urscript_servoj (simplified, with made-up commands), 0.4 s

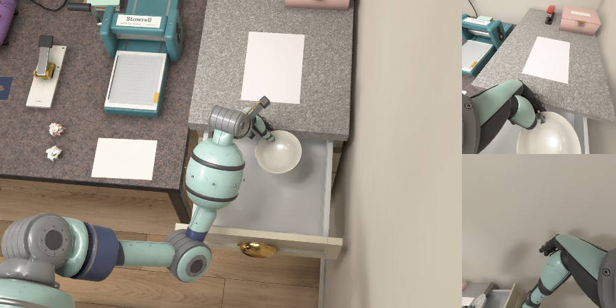R joints 61 40 -22 136 69 -84 100, 447 -75 475, 6 86 -51, 100 -8 -1, 96, tips 15 -12 123, 21 106 124, 4 106 125, -13 107 122. L joints 40 7 55 107 -30 -106 62, 443 606 167, 61 -12 -79, 44 -77 46, 0, tips 15 -42 124, 25 -52 125, 6 -53 124, -10 -42 56. Torso joints 368. Camera 501 -22 1455, -10 40 -91, 99 11 -6
right: servoj([1.0733, 0.7067, -0.3890, 2.3684, 1.2049, -1.4589, 1.7397])
right: rq_move(0)
right: set_thumb([0.015, -0.012, 0.123])
right: set_index([0.021, 0.106, 0.124])
right: set_middle([0.004, 0.106, 0.125])
right: set_ring([-0.013, 0.107, 0.122])
left: servoj([0.7008, 0.1199, 0.9639, 1.8715, -0.5247, -1.8471, 1.0787])
left: rq_move(255)
left: set_thumb([0.015, -0.042, 0.124])
left: set_index([0.025, -0.052, 0.125])
left: set_middle([0.006, -0.053, 0.124])
left: set_ring([-0.010, -0.042, 0.056])
set_torso([0.368])

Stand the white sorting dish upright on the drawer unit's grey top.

right: servoj([1.0734, 0.7072, -0.3884, 2.3693, 1.2057, -1.4592, 1.7401])
left: servoj([0.9400, 0.2795, 0.9367, 1.4302, -0.7285, -1.7520, 1.4435])
left: set_thumb([0.021, -0.080, 0.101])
left: set_index([0.019, -0.035, 0.116])
left: set_middle([0.005, -0.036, 0.114])
left: set_ring([-0.010, -0.042, 0.057])
